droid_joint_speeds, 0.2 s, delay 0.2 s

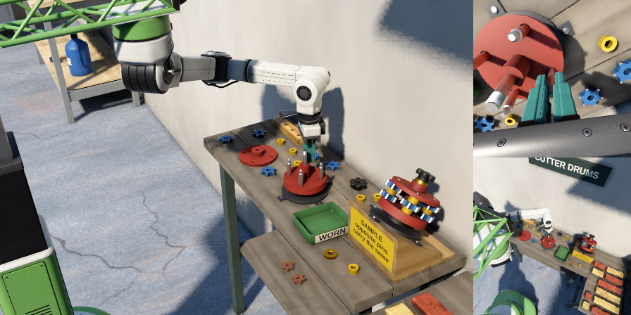R joints -45 69 92 101 -69 -92 -36, 760 -72 94, 0 0 -100, 34 94 0, 11. Torso joints 512. Base. Camera -22 -1310 990, 34 78 -52, 90 -44 -7

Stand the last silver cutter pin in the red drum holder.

[0.00, 0.00, 0.00, 0.00, 0.00, 0.00, 0.00, 0.73, 0.000, 0.000, 0.000, 0.00]
